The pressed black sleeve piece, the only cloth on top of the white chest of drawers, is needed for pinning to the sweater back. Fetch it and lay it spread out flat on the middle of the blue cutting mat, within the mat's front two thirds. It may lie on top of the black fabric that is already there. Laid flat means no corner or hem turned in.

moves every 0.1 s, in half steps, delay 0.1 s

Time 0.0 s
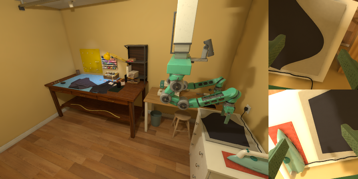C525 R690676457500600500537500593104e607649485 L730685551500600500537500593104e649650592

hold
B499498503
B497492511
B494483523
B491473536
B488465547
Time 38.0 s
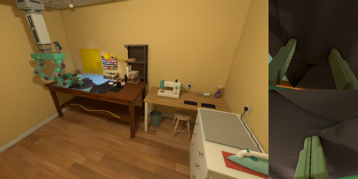C525 R225739796499600501407499538000e190675708 L168735818501600500593499462063e087667768

R514508490
hold
hold
hold
R504494493 L500494500
R504478493499500497530 L500480500
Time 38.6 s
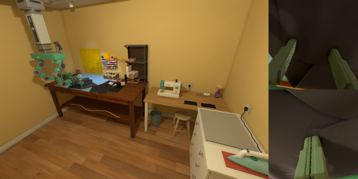C525 R227738794500600500407500538000e189675708 L168735818500600500593500462063e087667768

R502452497 L500456500
R500432500500500500540 L500438500
R500416500500500500540 L500424500
R502410501500500500540 L498422499
R500416500498500499540 L500424500
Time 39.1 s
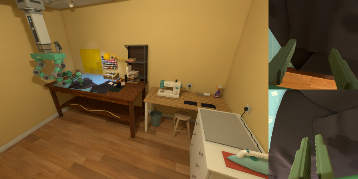C525 R227721794500600501407500538019e189673708 L168720818501600500593500462063e087663768

R499430502497500501540 L500438500
R498452499499500502535e505494510 L500456500e505480503
R500468500 L500474500
R500486500 L498488499
L500496500
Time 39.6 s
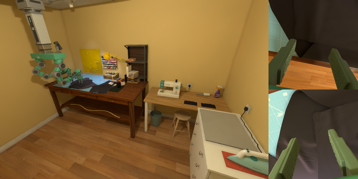C525 R227710794500600501407500538063e190671710 L168709818500600500593500462063e088659769

hold
hold
hold
hold
hold
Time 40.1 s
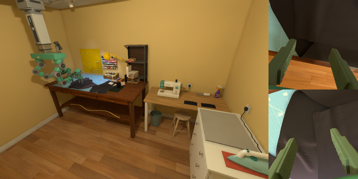C525 R227710794500600500407500538063e190671710 L168710818500600500593500462063e088659769

hold
hold
hold
hold
hold
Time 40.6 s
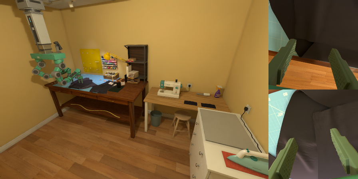C525 R227710794500600500407500538063e190671710 L168710818500600500593500462063e088659769

done
